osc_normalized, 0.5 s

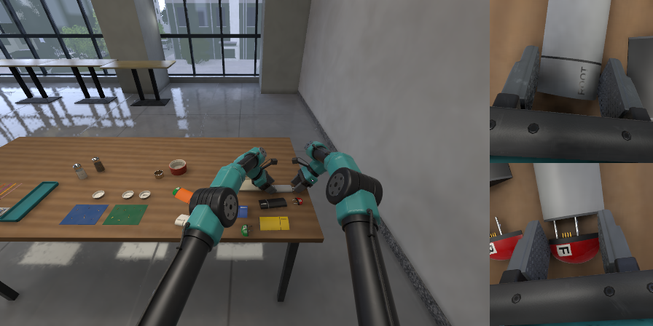R 797 -294 23, -4 62 -79, 100 -4 -7, 49. L 802 -173 22, -2 -69 -72, -100 2 0, 59. Camera 57 -5 716, 80 -4 -59, -5 -100 0

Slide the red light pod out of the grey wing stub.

[-0.006, -0.106, 0.004, 0.000, 0.000, 0.001, 0.17, 0.006, 0.002, 0.001, 0.000, 0.000, 0.001, -0.03]
